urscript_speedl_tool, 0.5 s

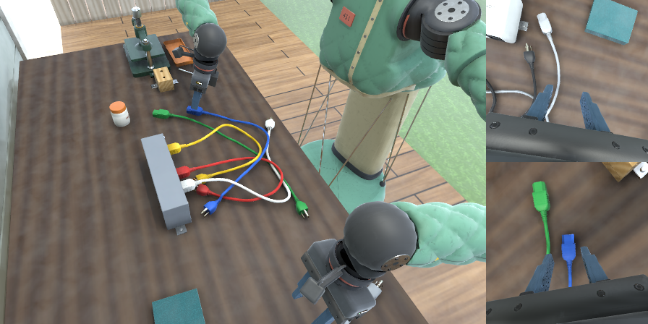R -136 657 854, -26 97 2, 11 1 99, 46. L 117 585 199, -31 94 -12, -38 0 93, 46. Camera 712, 1 74 67, 100 -1 0

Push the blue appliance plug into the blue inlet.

speedl(in_tool([-0.003, 0.003, 0.018, -0.07, -0.01, 0.20]), a=5) # right
rq_move(163) # right
speedl(in_tool([0.001, 0.000, 0.001, 0.00, 0.00, 0.00]), a=5) # left
rq_move(148) # left
